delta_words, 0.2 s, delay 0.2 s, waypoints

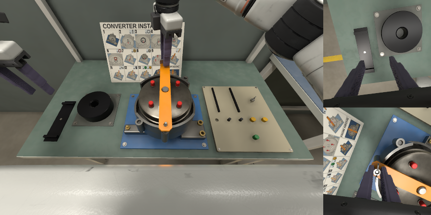R 15 297 411, 0 100 0, 30 0 -96, 17. L -437 328 284, 0 100 0, 100 0 -1, 60. Base. Head 0 57. Camera 520, 0 84 54, 100 0 0

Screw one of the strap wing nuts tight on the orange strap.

R tipaway 0 open 35 L up 1 tipaway 0 B501500500 E501500
